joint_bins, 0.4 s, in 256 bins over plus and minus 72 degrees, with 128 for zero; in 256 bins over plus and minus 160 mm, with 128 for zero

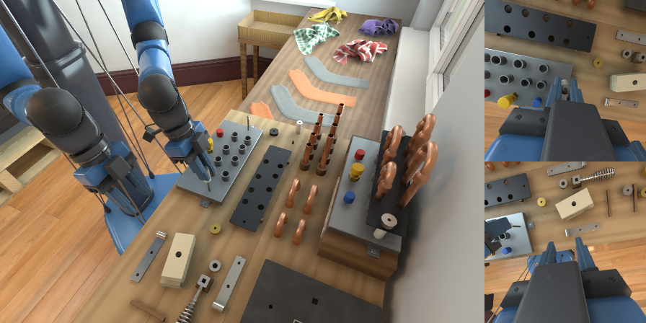R joints 16 -17 131 6 -93 -14, 387 -281 148, 37 0 -93, 0 -100 0, 40. L joints -49 17 85 -15 -89 48, 460 -129 102, 34 0 -94, 1 -100 0, 17. Torso joints 793. Base. Camera 736 -473 628, -30 59 -75, 91 42 -3

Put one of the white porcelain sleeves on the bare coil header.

128 128 128 128 128 128 109 128 128 117 128 139 131 0 128 128 128 128
